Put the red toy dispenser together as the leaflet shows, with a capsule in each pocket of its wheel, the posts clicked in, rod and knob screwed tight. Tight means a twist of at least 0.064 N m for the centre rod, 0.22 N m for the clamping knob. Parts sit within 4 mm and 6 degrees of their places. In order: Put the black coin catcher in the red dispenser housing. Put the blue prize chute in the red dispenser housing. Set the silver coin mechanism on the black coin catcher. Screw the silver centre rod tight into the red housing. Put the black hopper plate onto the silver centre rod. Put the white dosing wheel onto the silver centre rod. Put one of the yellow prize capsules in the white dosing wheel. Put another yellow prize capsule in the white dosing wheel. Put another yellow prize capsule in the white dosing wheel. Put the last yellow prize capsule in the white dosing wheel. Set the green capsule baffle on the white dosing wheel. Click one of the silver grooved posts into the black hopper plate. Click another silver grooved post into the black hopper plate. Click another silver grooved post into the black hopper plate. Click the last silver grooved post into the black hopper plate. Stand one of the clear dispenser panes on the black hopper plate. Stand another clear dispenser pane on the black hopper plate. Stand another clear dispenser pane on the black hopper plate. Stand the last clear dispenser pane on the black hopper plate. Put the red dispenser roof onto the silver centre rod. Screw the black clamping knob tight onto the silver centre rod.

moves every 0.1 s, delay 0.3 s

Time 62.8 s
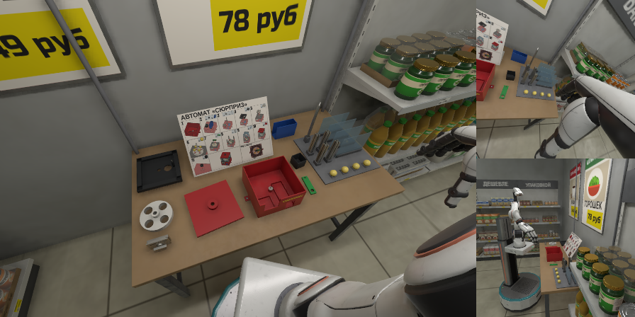C550 R633609329500600500519500598136t521485675i530648677m506649678r482650673l460647646e539530250

hold
R500502500
R500509500e500509500
R500517500e500518500
R499523500e500522500
R499524500e500521500
R500524499e500521500
R500522499e500521500
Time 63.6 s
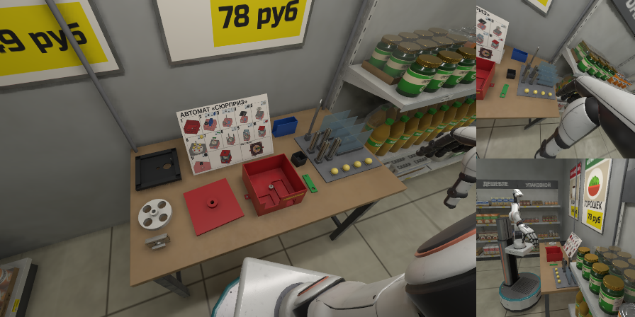C550 R633610329500600500519500598136t521485675i530648677m506649678r482650673l460647646e539530250

R500520500e500521500
R499515500e499521500
R499507500e499515499
hold
hold
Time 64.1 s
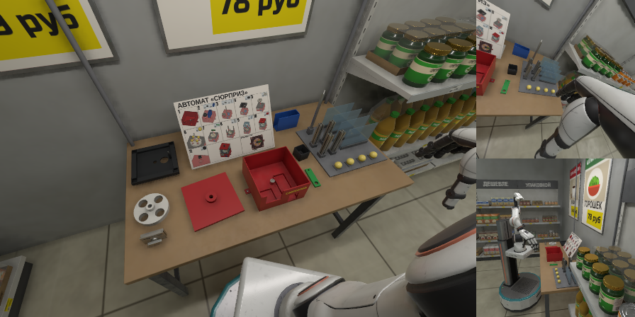C550 R633610329500600500519500598136t521485675i530648677m506649678r482650673l460647646e539530250

hold
hold
hold
hold
Ri501500500m501500500r500482502l500495503
Ri503500500m502500500r500445491l503462510
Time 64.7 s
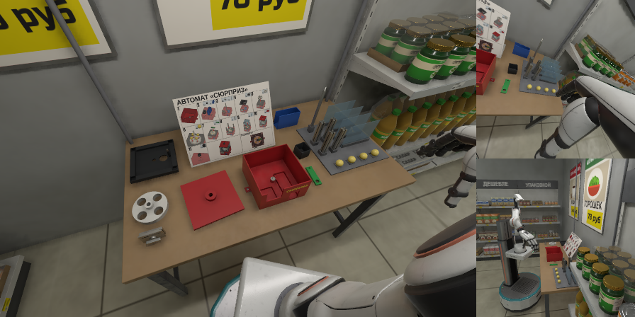C550 R633609329500600500519500598136t521485675i530648677m506649678r482650673l460647646e539530250

Ri503500500m503500500r502415453l509422491
Rr504433430l510419448
Rr502474441l505455435
Rr501497470l500493458
Rl499504486
Rt500501500i501497501m500499500r501499496l501501493
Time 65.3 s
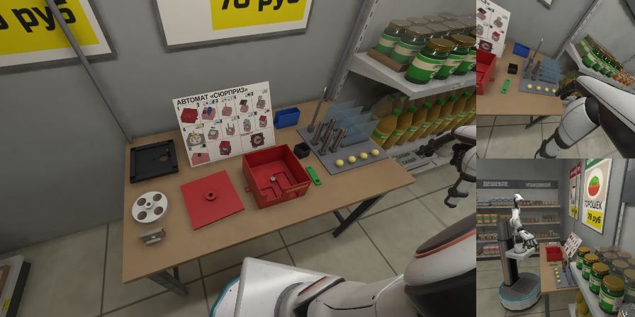C550 R633609329500600500519500598136t521484675i533648677m509649678r485557613l470555615e539530250

R499501502t500506501i501490501m500493500
R497501504500499500500t500511501i500486501m500488500r500500499
R493503509500497500500t500515501i500489500m500488500
R490504515500495500500t500513500i500490499m500488500
R488506518500495500500t500512500i500490500m500488500
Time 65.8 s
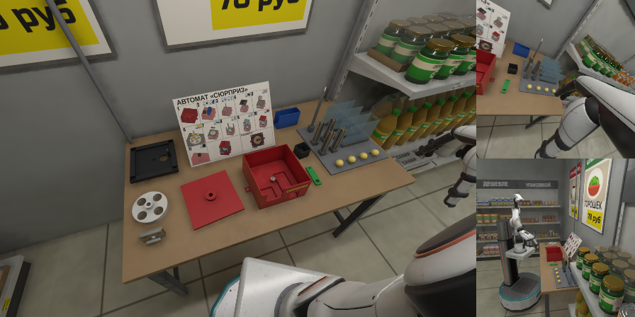C550 R632609330500600500519500598132t522489676i534640679m509644678r486557594l470555585e539530250

R487507519500495500500t500513500i500489500m500488500
R487509519501494500500t500513500i500487500m500488500
R487510519501494500500t500511500i500489500m500488500
R487510519501495500500t500510500i500488500m500488500
R487510519501495500500t500509500i500488500m500488500
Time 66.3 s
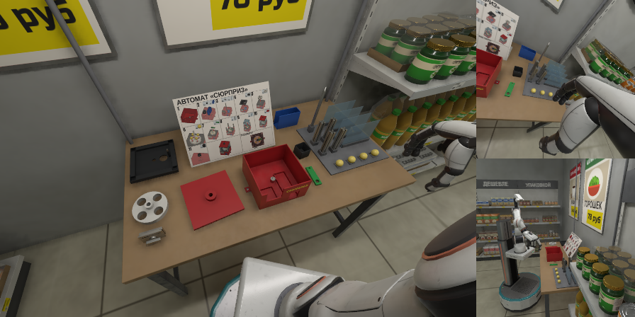C550 R626612338500600499510501599090t522511677i534621678m509624678r486557594l470555585e542530251

R488510518501494500500t500509500i500488500m500488500
R488511518501494500500t500509500i500488500m500488500
R487510519501495500500t500509500i500490500m500488500
R487510519501495500500t500510500i500494500m500495500
R488510518501495500500t500509500i500497500m500495500
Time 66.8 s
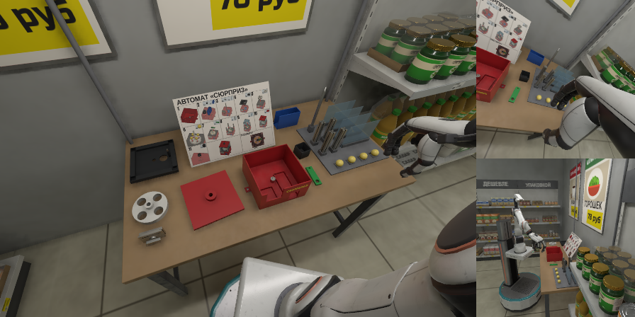C550 R620618349501600499499501600054t522527677i534601678m509603678r486557594l470555585e546530254

R488510518501495500500t500505499i500496499m500496499r500500499l500500499
R487511518501494501500t500499500i500499500m500499500l501500500
R487510519501494501500t500502500i500499500m500499500
R488510518501495500500t501514497i499494499m500494498r500501497l500501498
R488510518501495500500t500502500i500501500m501500500r500501500l500500501
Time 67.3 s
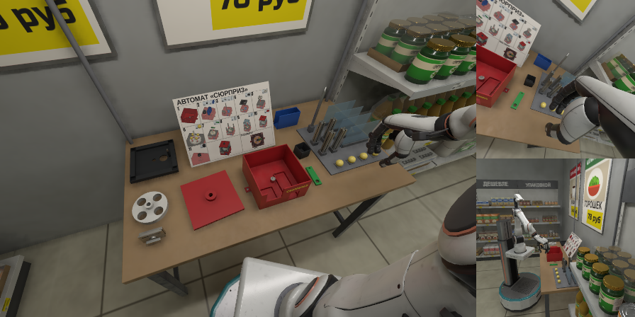C550 R613624360501600499489501599031t522539676i534591678m509592678r486557594l470555584e551530259

R488511518501495500500m500502501r500500501l500500501
R488511518501495500500
R487510518501494500500
R488510518501494500500
R488511518501495500500
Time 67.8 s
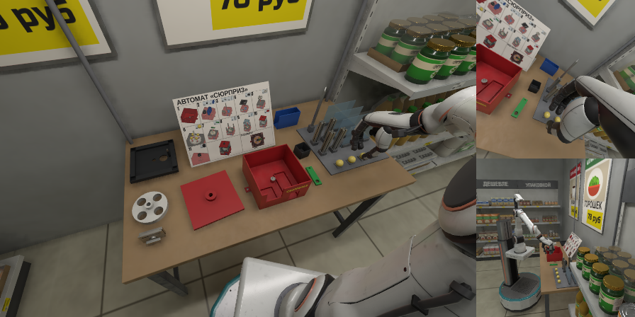C550 R605631371500600499478501597030t521541676i534592678m509592678r486557594l470556585e555532265

R488511518501495500500
R487510518501495500500
R487510518501495500500
R488510518501495500500
R488511518501494501500
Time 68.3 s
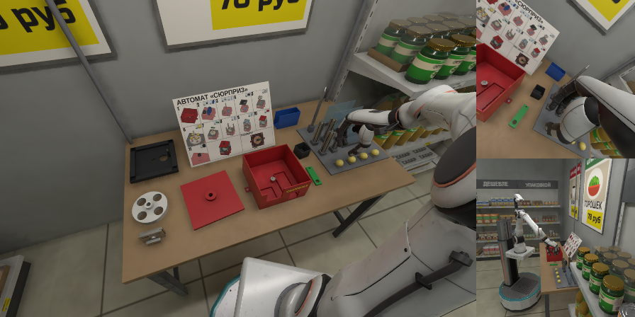C550 R599637380501600499468501595031t521541676i534592678m509593678r486557594l470556585e559534274

R488511517501495500500
R488511517501496500500
R488510518501497500500
R488510518
R488510518
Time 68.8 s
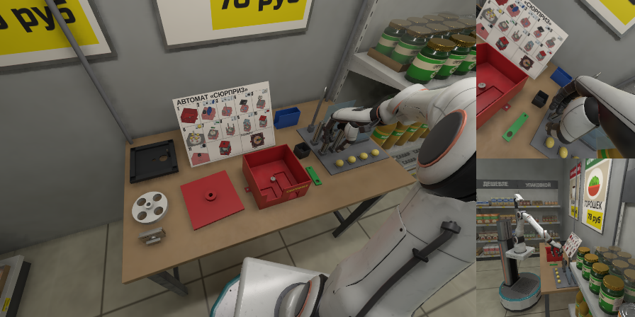C550 R592643391501600499459501591031t521541676i534592678m509593678r486557594l470556585e562537282

R487511518
R488511517
R488510517
R488510517
R488511518
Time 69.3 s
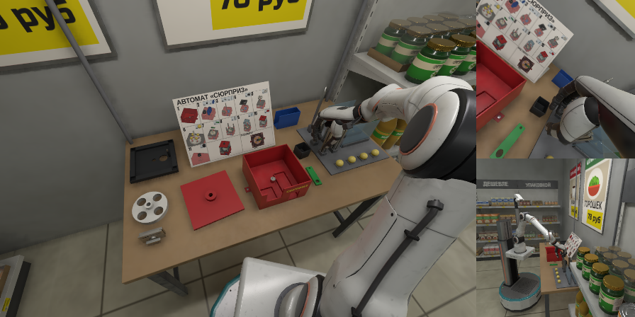C550 R586650401500600499457501590031t521541676i534592678m509593678r486557594l470556585e563541291

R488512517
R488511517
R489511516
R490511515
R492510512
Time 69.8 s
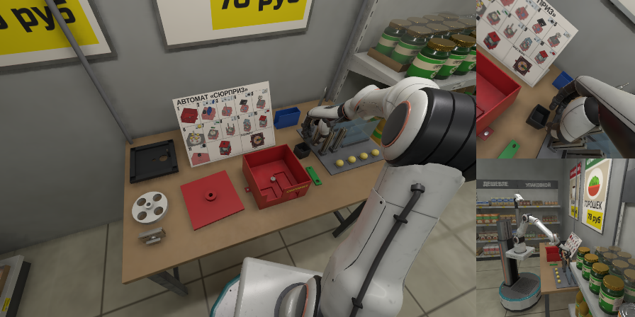C550 R579656411500600499457501590031t521541676i534592678m509593678r486557594l470556585e563545299

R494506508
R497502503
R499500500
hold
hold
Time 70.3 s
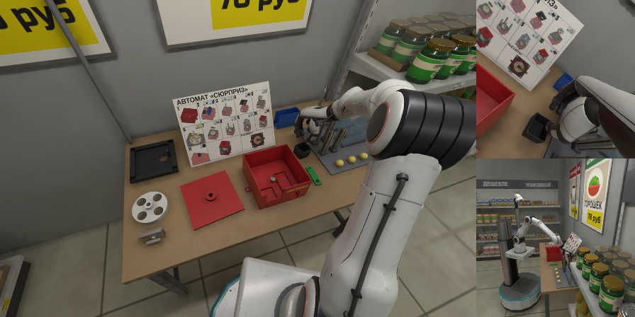C550 R574662418500600500457500590031t521541676i534592678m509593678r486557594l470556585e563549304

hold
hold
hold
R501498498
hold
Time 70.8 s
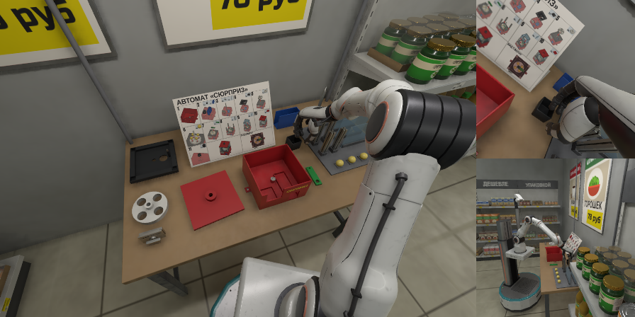C550 R574662418500600500457500590031t521541676i534592678m509593678r486557594l470556585e563549304

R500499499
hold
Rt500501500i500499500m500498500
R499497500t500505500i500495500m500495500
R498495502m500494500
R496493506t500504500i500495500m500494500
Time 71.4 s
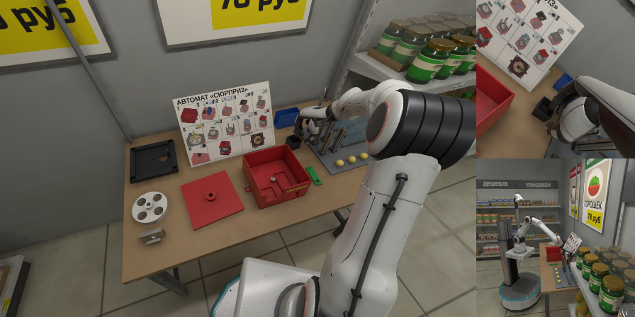C550 R574662418500600500457500590030t521541676i534592678m509592678r486557594l470556585e563549304

R494492511500501500500t500504500i500496500
R491494514t500505499i499497499m500497499r500500499l500500499
R489496516500501500500t500499500i500499500m501500500r500500501l501500500
R489499516t500502499i500498499m500499499r499500500
R491503515501501500500t501511497i499494499m500494498r500501497l500500498
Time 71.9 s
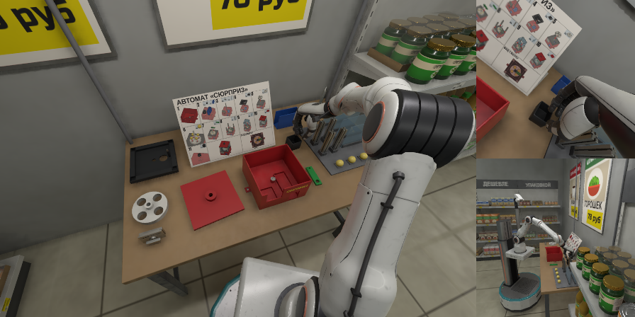C550 R572659423500600500458500591015t522548676i533585678m509584678r486557593l470556584e562550306

R493504512501501500500t502520494i498490497m499490496r500500496l501500496
R495503507t499495502i501503501m500503501r500500499l500500499
R498500503501501500500t499489504r500500503l500500502
Ri501506502r500500503
hold
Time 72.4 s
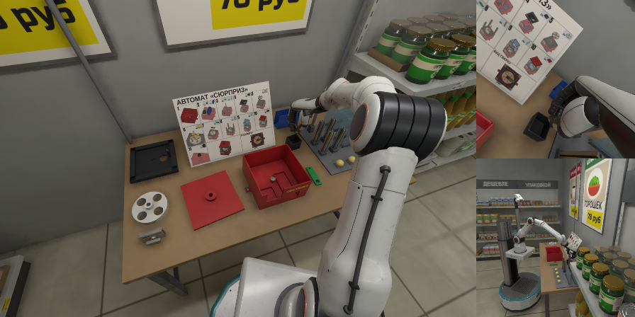C550 R567660430500600500459501591000t523560673i532579676m508578675r486557591l470556582e560554310

Rt500499500
hold
R499501498
R497504497
R495509496
R494513496
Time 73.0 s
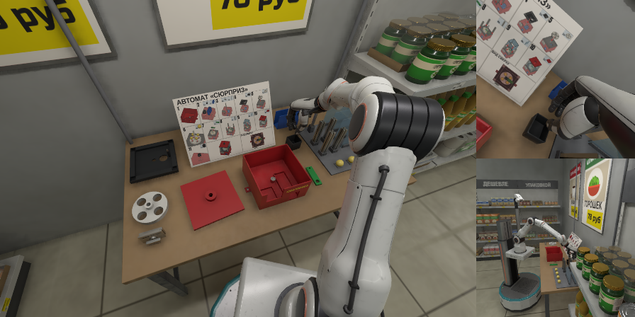C550 R567661430500600500460500592015t522548677i533585678m509585678r486557593l469556584e560554310

R495516497500499500500
R497516498
R499512499
R500507499
R501503499
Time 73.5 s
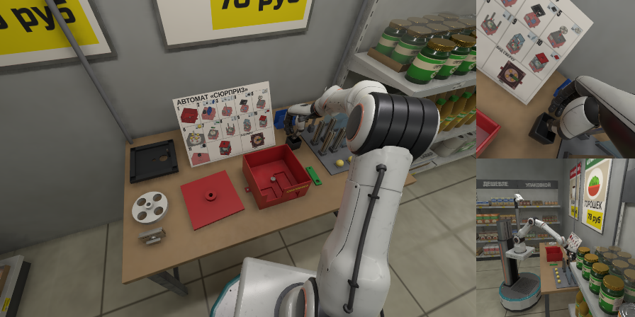C550 R564668429500600500459500591015t522548677i533585678m509585678r486557593l469556584e560555312

hold
hold
Rt500501500i500498500m500499500
Rt500505500i500494500m500495500
hold
Rt500505500i500494500m500495500
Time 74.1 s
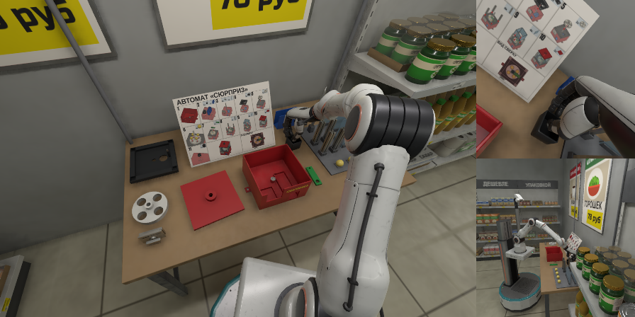C550 R564671429500600500459500591015t522548677i533585678m509585678r486557593l469556584e560556313

Rt500505500i500494500m500495500
Rt499505500i500494500m500495500
Rt500501499i500498499m500498499
R500500499t501508497i499495498m500497498r500500499l501500499
Rt502516494i498493497m499494497r500500496l501501496
